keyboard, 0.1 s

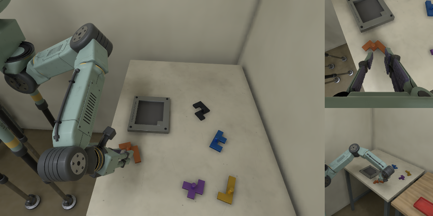R -115 569 322, 30 79 54, 88 0 -48, 30. Camera 643, 2 73 68, 100 -2 0

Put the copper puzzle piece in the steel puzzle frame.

> a1 w6 q1
